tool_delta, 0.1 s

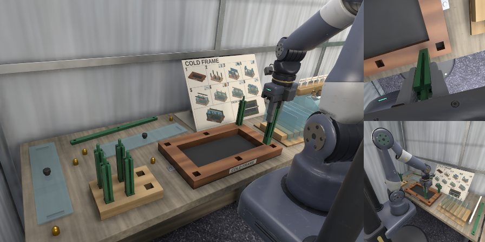R 326 349 736, -1 100 0, 85 1 52, 19. Base. Camera 504, 3 46 89, 100 -6 0

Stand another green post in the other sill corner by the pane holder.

R500533506499500500481 B500500500
